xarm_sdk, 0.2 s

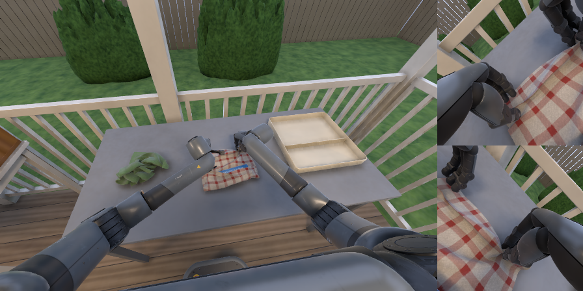R 629 -189 832, 1 1 -100, 95 30 1, 0, tips 15 37 124, 24 49 125, 6 52 127, -13 48 121. L 610 -20 832, 2 -1 -100, -99 12 -2, 22, tips 17 -28 123, 25 -66 125, 6 -66 125, -14 -67 121. Base. Head -8 50. Camera 127 -11 1477, 64 -9 -77, -14 -99 0
right.set_servo_cartesian([629.2, -188.6, 832.0, 179.5, -0.3, 107.7])
right.set_gripper_position(0)
right.move_thumb(14.6, 37.0, 123.9)
right.move_index(23.6, 49.1, 124.5)
right.move_middle(5.6, 52.2, 126.9)
right.move_ring(-12.6, 47.8, 121.0)
left.set_servo_cartesian([610.2, -20.4, 832.1, -179.0, -0.7, -96.9])
left.set_gripper_position(195)
left.move_thumb(17.0, -27.7, 123.5)
left.move_index(25.3, -66.3, 124.8)
left.move_middle(5.6, -66.1, 124.6)
left.move_ring(-14.3, -66.7, 121.1)
base.move(0.0, 0.0, 0.0)
head.move(-8.1, 50.0)

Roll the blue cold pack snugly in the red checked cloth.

right.set_servo_cartesian([629.1, -188.6, 831.8, 179.5, -0.3, 107.6])
right.move_thumb(23.5, 79.9, 100.2)
right.move_index(21.7, 25.6, 112.5)
right.move_middle(5.6, 35.0, 117.8)
right.move_ring(-13.1, 47.7, 121.0)
left.set_servo_cartesian([610.4, -20.4, 832.0, -179.0, -0.7, -96.9])
left.set_gripper_position(229)
left.move_thumb(17.0, -25.6, 123.6)
left.move_index(25.9, -67.5, 125.0)
left.move_middle(5.6, -67.7, 124.8)
left.move_ring(-14.8, -68.4, 121.1)
